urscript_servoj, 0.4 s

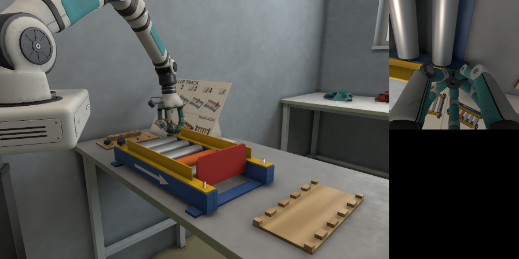R joints -53 54 79 -9 52 -9, 453 477 82, 6 -13 -99, 36 93 -10, 23, tips 0 -20 146, 16 -7 144, 10 15 144, -12 16 146, -19 -6 147. Torso joints 732. Base. Camera 251 -632 378, 25 93 -26, 97 -26 -2
servoj([-0.9324, 0.9370, 1.3744, -0.1629, 0.9062, -0.1657])
rq_move(219)
set_thumb([0.000, -0.020, 0.146])
set_index([0.016, -0.007, 0.144])
set_middle([0.010, 0.015, 0.144])
set_ring([-0.012, 0.016, 0.146])
set_little([-0.019, -0.006, 0.147])
set_torso([0.732])
set_base([0.000, 0.000, 0.0000])

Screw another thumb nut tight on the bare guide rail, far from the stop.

servoj([-0.9365, 0.9371, 1.3715, -0.1807, 0.9145, 0.6988])
rq_move(243)
set_thumb([0.000, -0.002, 0.135])
set_index([-0.004, 0.004, 0.131])
set_middle([-0.002, -0.002, 0.132])
set_ring([0.001, -0.007, 0.129])
set_little([0.009, 0.000, 0.127])
